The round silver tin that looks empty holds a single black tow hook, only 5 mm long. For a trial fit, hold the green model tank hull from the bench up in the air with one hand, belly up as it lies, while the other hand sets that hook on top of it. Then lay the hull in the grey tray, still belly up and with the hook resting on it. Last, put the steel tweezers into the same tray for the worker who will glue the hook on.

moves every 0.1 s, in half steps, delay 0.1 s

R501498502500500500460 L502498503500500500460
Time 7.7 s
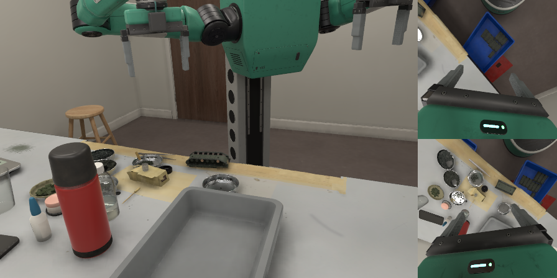C524 R471532421499600499593501536110e414500491 L594527429500600500593499536110e658485496

R502498503500500500460 L501498502500500500460
R502500503499498498464 L498500501498502501466
R503508505495492496500 L493504497496510501500
R507518507493486493500 L490508492494518502500
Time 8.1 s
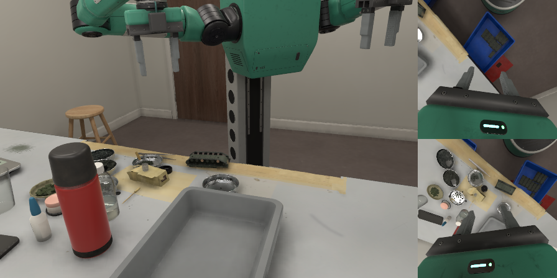C524 R471532420500600499593500537062e414501491 L593527428500600500594500535062e658485495

R509528511489480488500 L484514487491526504500
R512536511487474484500 L481518482488532503500
R514538510486472483500 L478518478488536503500
R515540512485470481500 L477518477486538504500
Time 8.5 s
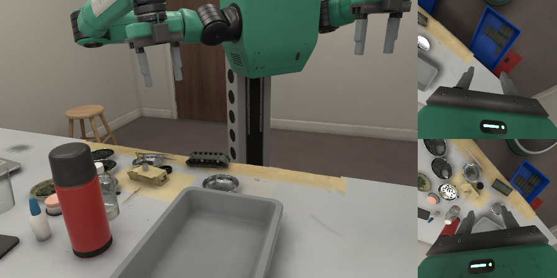C524 R473539422510599492585495552062e411508496 L590530425498600493599503515062e657487494

R515540512483470482500 L478520478486536504500
R515540512483470482500e487540538 L477520479486536504500e493518493
R513538513486470483500e488534537 L477518479486536504500
R514540514486470483500 L477518479486538504500
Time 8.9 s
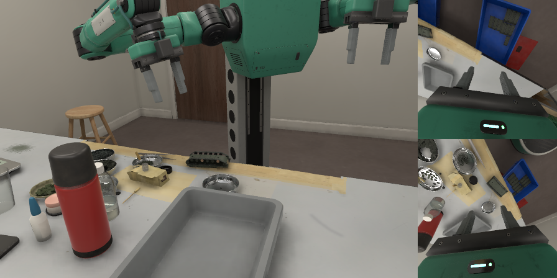C524 R476548424525596485571492570062e408519503 L584535419492599485599507487062e656492493

R516538513483472482500 L477518479486538504500
R514538514485472481500 L477520479486538504500
R514538514485470481500e495522532 L475520481486536504500
R514538514486470483500e494514531 L475518481486536504500
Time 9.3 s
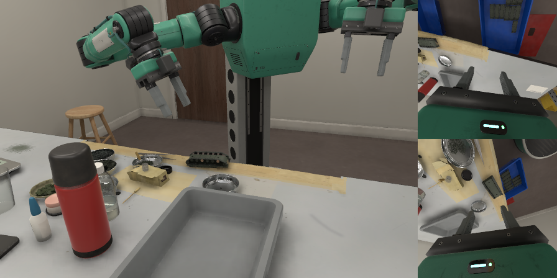C524 R479557426541589482553492584062e406527511 L579539414483596480591507459062e655497491

R514538514484470484500e494508528 L477518479486536504500
R513536513483472482500e494506528 L477518479488536503500
R513538513486474483500 L475518481488536503500
R512540514488476486500 L475518481486536504500
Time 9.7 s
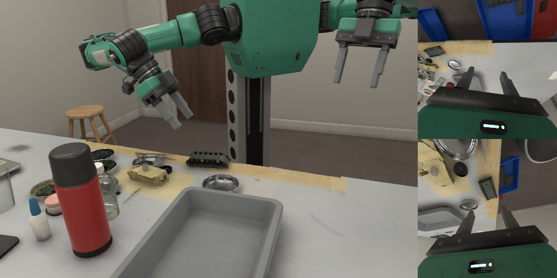C524 R482566429556581483533497594062e405530518 L574544410475594477577505436062e653502490

R508538512491482489500e499492503 L479518483487534506500
R504532507494490494500e497480499 L484512487491528504500
R503524505498494497500e497474495 L488508493492520503500
R502512503e499480491 L493504497496512501500
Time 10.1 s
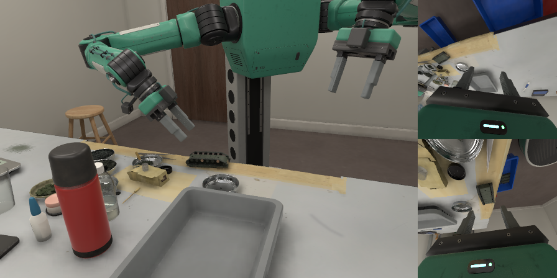C524 R483574430563577486522500598062e404529521 L569547406466591476560501420062e650508488

R501504502500500500500
L499498503
hold
hold
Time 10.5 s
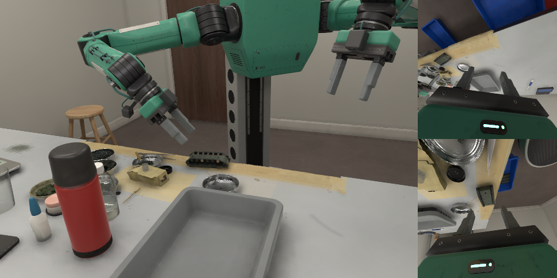C524 R483575430563576487521500598062e404526520 L569548405466591476557500418062e650509488

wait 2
R501496504
R502494506 L503496505
L503496505498500501500
hold
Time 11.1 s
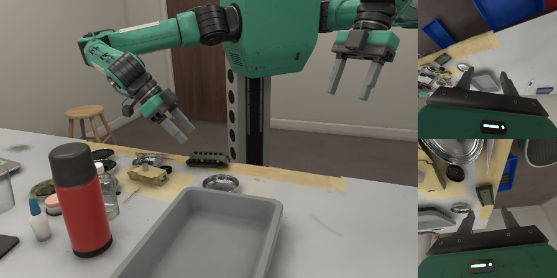C524 R484575431563576487521500598062e404527520 L569548406466591476557500418062e650509488

hold
R501500502
R506506501
R510514501
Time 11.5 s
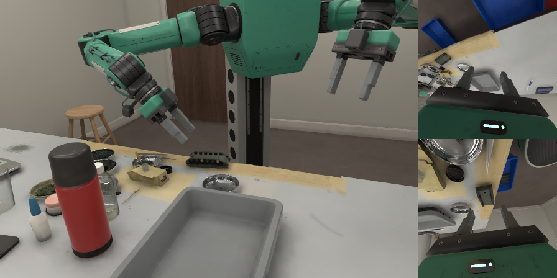C524 R484575431563576487521500598062e404527520 L569548406465591476557500418062e650509488

R514528500
R518540498e501472476
R515544497e503468469
R512542499e504474471
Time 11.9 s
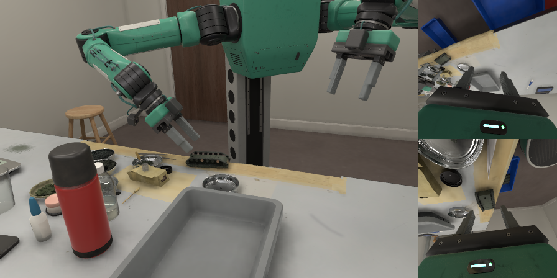C524 R486581430563576487521500598062e405524517 L569548406465591476557500418062e650509488

R506536501498502501500e504482478
R501530502e503488483
R499520503e503490486
R499514503e503488486
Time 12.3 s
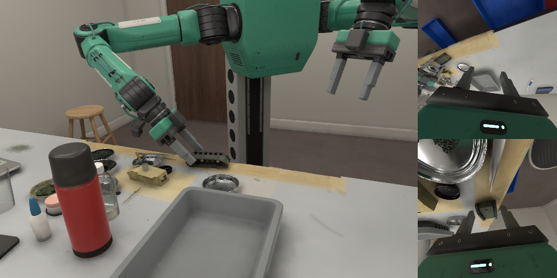C524 R488590430563577486521500598062e405520513 L569548406465591476557500418062e650509488

Re503496491
hold
hold
hold
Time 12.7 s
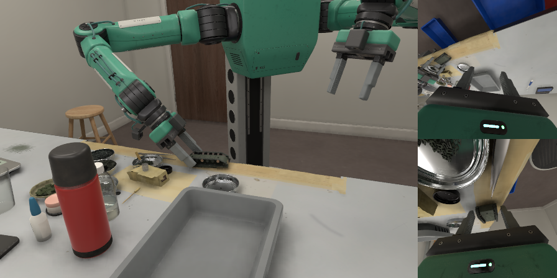C524 R487592430563577486521500598062e405519512 L569548406465591476557500418062e650509488

R501498502500500500478
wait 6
R502496503500500500493
R502496503500500500504
hold
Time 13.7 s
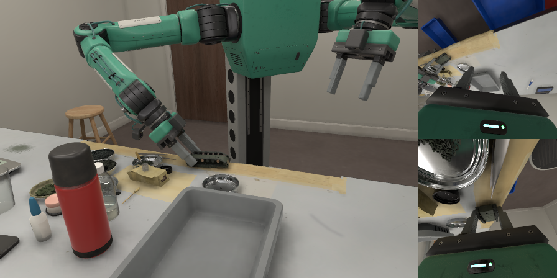C524 R488592430563577486522500598045e405519512 L569548406465591476557500418062e650509488

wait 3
R501490502 L499498503500502500500
R501480502 L498500504499504503500
R504462499 L493504504499512506500
R513450498 L489508505497520507500
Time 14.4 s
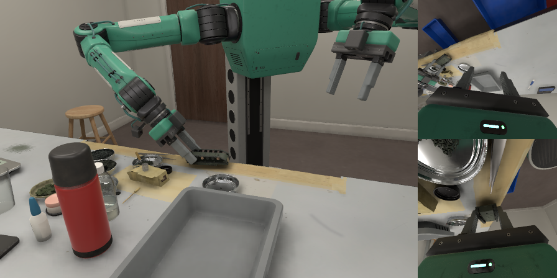C524 R488589430563577486522500598045e405519513 L568548406464590477555501417062e650509488

R534450489500498500500 L483512507497530509500
R554462481500496500500 L478514507496534512500
R575474472500496500500 L477518506497536514500e483530497
R584482468500496500500 L478518507497536514500
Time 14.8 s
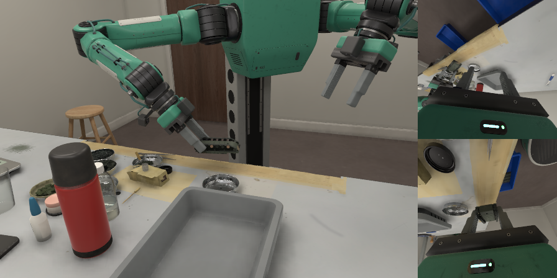C524 R496580427563577487520500598045e406518509 L564551407453587484536502407062e649515488

R587486468500494500500 L478516510496538512500
R585486469499494498500 L478514510496538512500
R585486469499496498500 L478516510496536512500
R585488469500496500500 L478518510497534514500
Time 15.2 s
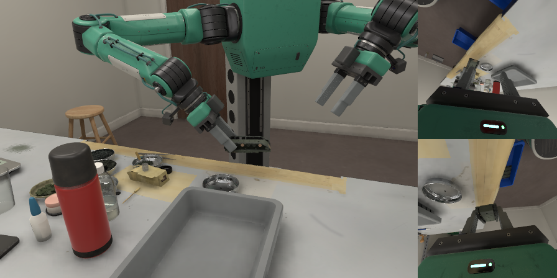C524 R512578420563577490516500599045e414513491 L560554408443582495512502401062e644521487

R584488471498496501500e557478419 L472518509496530512500
R578486472497496499500e553474431 L469520508497522509500
R557488481499496498500e544486447 L468518509498512504500
R536492488 L472516509
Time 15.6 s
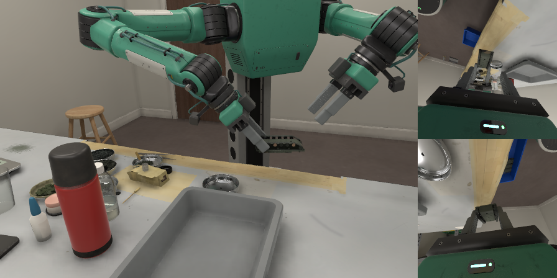C524 R531576413564577492513500599045e424508475 L553560409436577507489500401062e637526485

R517496496 L480508506500502500500
L491506504
hold
L502498503
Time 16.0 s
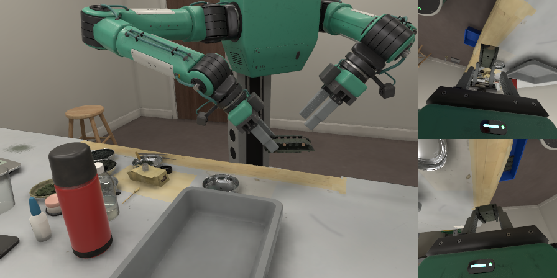C524 R534576412564576492512500599045e428508471 L549562410436577509487501401062e633527485

hold
R501496502
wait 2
L496504505
L488512508
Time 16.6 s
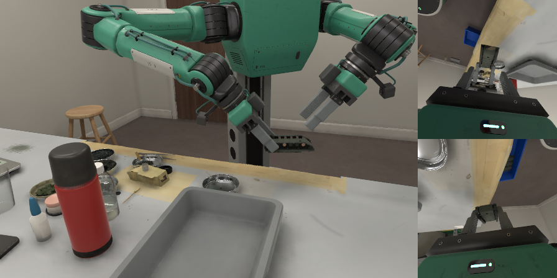C524 R534575411564576492512500599045e428508471 L549562410436577508488501401062e633528485

L479524509
L477532508
L481538508
L487536506
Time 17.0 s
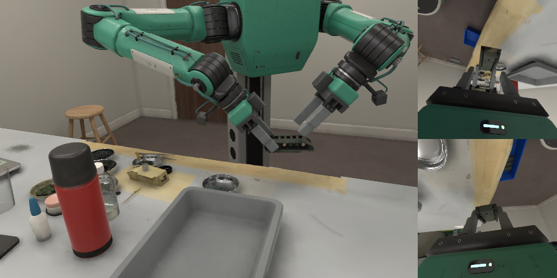C524 R534575411564576492512500599045e428508471 L546567411436576508488501401062e631530485

L496534505
L499528503
L502520503
L501512504
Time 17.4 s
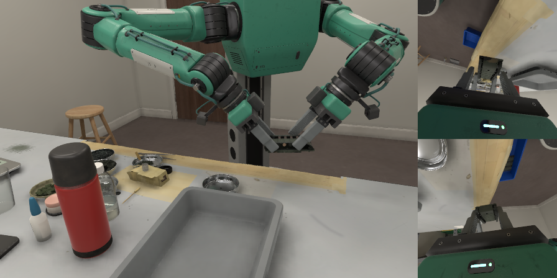C524 R534575411564576492512500599045e428508471 L544574411436576508488501401062e629535486

L502506503
hold
hold
hold
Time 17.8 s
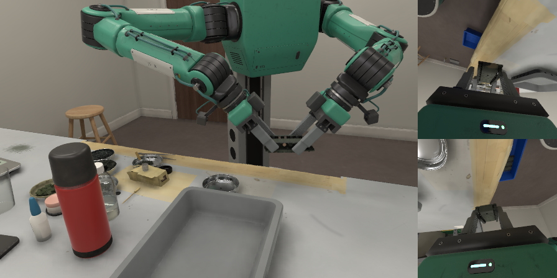C524 R534575411564576492512500599045e428508471 L544576411436577508488501401062e629536486

L501496502500500500478
hold
hold
hold
hold
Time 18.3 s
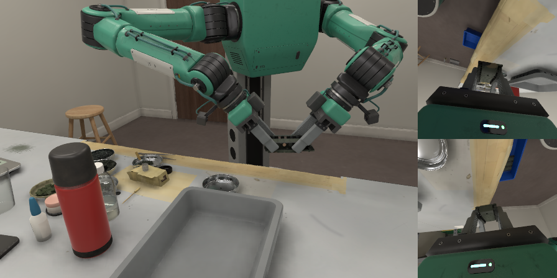C524 R534575411564576492512500599045e428508471 L544576411436577509488501401045e628536486

L501498504500500500493
L501498504500500500504
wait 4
R501498502500500500515
hold
hold
hold
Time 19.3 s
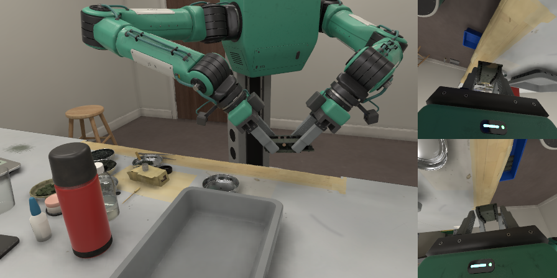C524 R534576411564576492512500599060e428508471 L544576411436577509488501401045e629536486

R498494504
R493488504
R480478506
R462470508
R452466508
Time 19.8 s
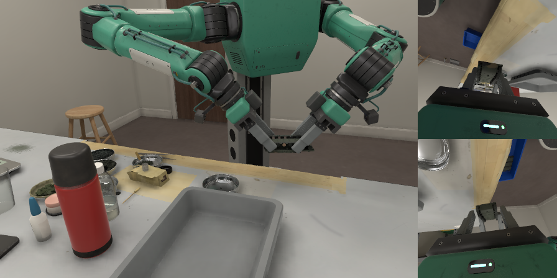C524 R532574412564576492512500599060e426508473 L544576411436577509488501401045e628536486

R457470507
R473482506
R489492505
hold
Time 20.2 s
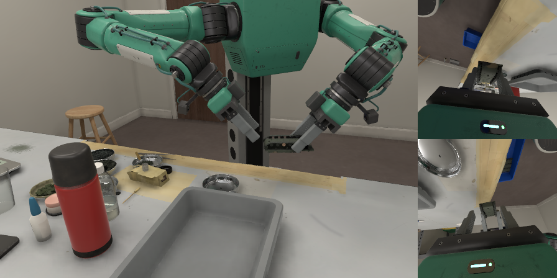C524 R523568413564576492512500599060e421509480 L544576411436577509488501401045e628536486

hold
hold
R499496503501502502460
R498498501501504502460
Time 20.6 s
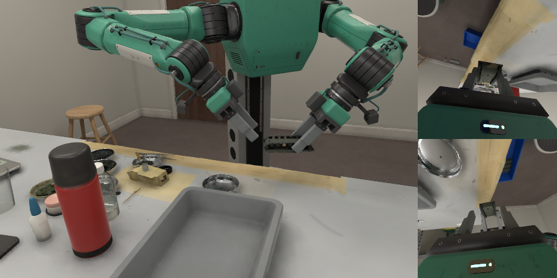C524 R523568413564576492512500599060e421509480 L544576411436577509488501401045e629536486

R496498498503512505460
R493500493507520507480
R488500489511526509500
R485502488514532510500
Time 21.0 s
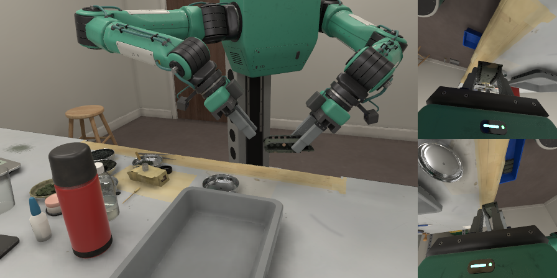C524 R522568411560579489523496597020e421508480 L544576411436577509488501401045e628536486

R483502489514534510500
R483502489512534511500e509488489
R484500487513534513500e509480489
R485500488515534512500
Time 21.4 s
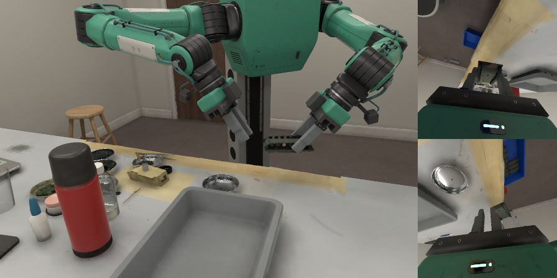C524 R518569408550585483546490588015e421507479 L544576411436577509488501401045e628536486

R482502488515536512500
R483502489513536513500 L501494502
R484500491512534511500
R483500489514534510500
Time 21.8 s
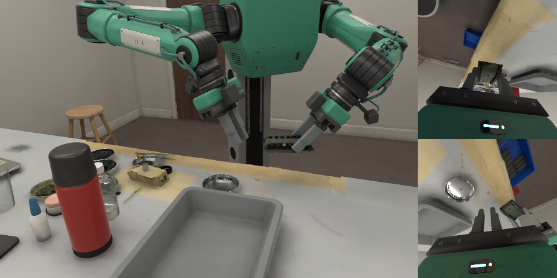C524 R514570406538590481568486572015e423504477 L544576411436577509488501401045e629536486

R482500491515534512500
R482500491515534512500
R484500491513534513500
R484502491513536513500
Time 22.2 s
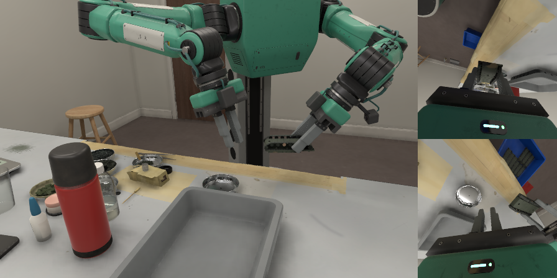C524 R510570403527595483585485551015e426502474 L544576411436577509488501401045e628536486

R484500491513534513500
R483500492514534510500e525484476
R483500492514534510500
R483500492515534512500
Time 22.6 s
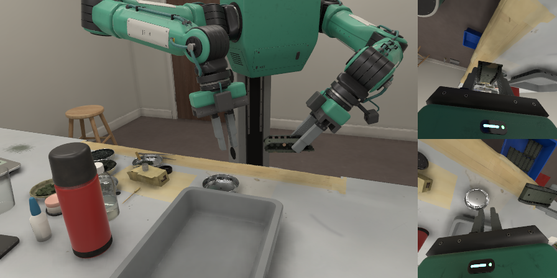C524 R507571401515598488596489526015e430499470 L544576411436577509488501401045e628536486

R483500492515534512500
R484502494512534511500
R485506496512532511500
R488514496511526509500
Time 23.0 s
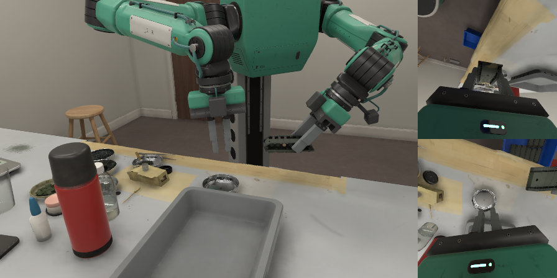C524 R503572399504600495600496500015e435497466 L544576411436577509488501401045e628536486

R492530496507518507500
R496544501503510505500e513524484
R499548503501504502500
R499542503
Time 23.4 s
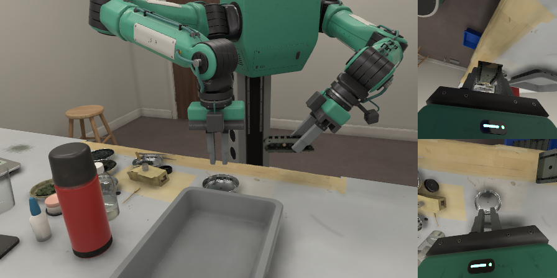C524 R502580398500600500599501488015e438499462 L544576411436577509488501401045e628536486

R501526502
R501512502
R501502502
hold
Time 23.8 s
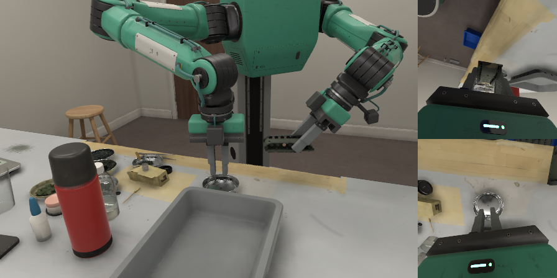C524 R501585398500600500599500488015e439502461 L544576411436577509488501401045e628536486

hold
R501504502
R501510502
R503522501
R503530501
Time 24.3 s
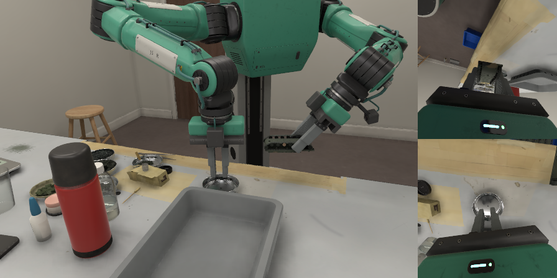C524 R502586397500600500599500488015e439502461 L544576411436577509488501401045e628536486

R501530502
R501526502
R502520503
R502514503
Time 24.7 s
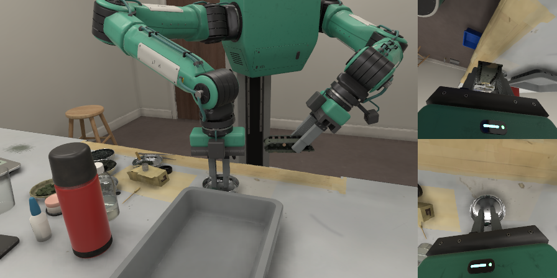C524 R502593397500600500599500488015e440505460 L544576411436577509488501401045e628536486

R501508502
R501510502
hold
hold
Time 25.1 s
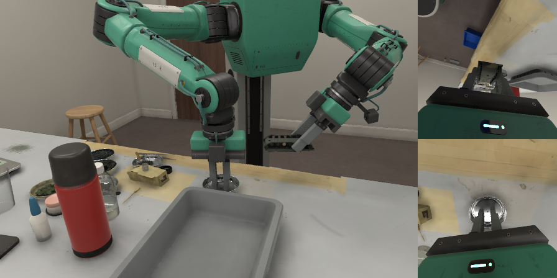C524 R502594397500600500599500488015e441505459 L544576411436577509488501401045e628536486

R499506503500500500485
R499504503
hold
R501502504
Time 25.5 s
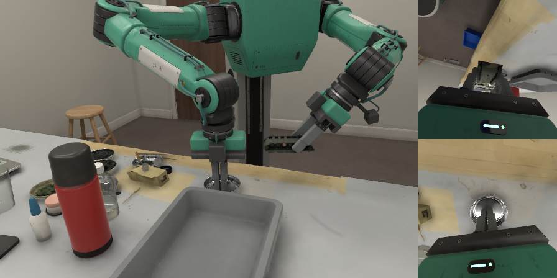C524 R502594397500600500599500488003e440505460 L544576411436577509488501401045e628536486

hold
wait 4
R499496503
R499484503e505492497
R501464502e499482503
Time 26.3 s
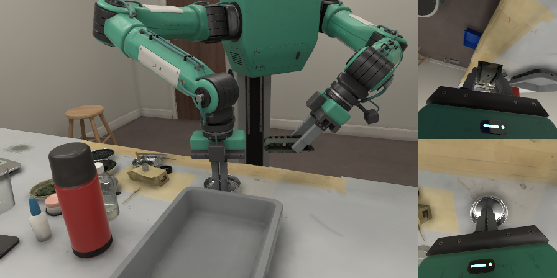C524 R502594397500600500599500488003e440505460 L544576411436577509488501401045e628536486

R502436503
R502418503
R502406503
R506404506
